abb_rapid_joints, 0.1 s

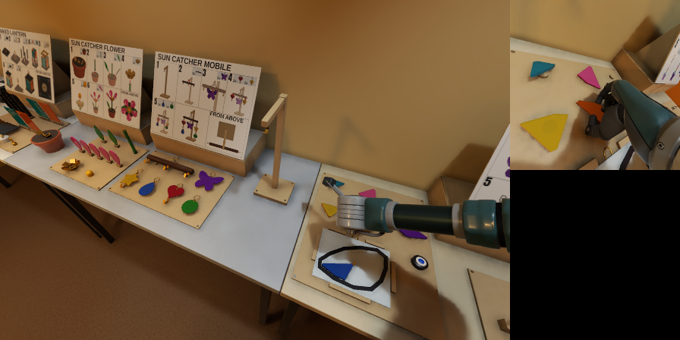R joints 96 26 -129 101 -138 76 -42, 592 -122 0, 20 -2 -98, 75 -64 17, 12, tips 18 28 107, 18 67 108, 6 43 74, -10 40 66, -22 39 60. Torso joints 612. Base. Camera 128 30 571, 66 28 -70, 40 -92 0
MoveAbsJ [95.9,26.1,-129.4,101.2,-138.1,76.0,-42.5], vmax, fine, tool0;
g_MoveTo 12.1;
Set_thumb [17.6,28.4,106.8];
Set_index [17.6,67.5,108.0];
Set_middle [6.1,43.5,74.0];
Set_ring [-9.9,40.2,65.8];
Set_little [-21.5,39.0,59.5];
Set_torso [612.2];
Set_base [0.0,0.0,0.0];

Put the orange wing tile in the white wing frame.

MoveAbsJ [95.8,26.0,-129.5,101.1,-138.3,76.1,-42.4], vmax, fine, tool0;
g_MoveTo 13.9;
Set_thumb [16.6,23.4,105.8];
Set_index [17.6,65.5,107.0];
Set_middle [6.1,43.3,73.3];
Set_ring [-10.0,40.7,65.4];
Set_little [-21.6,39.6,59.1];
Set_base [0.1,0.0,0.0];
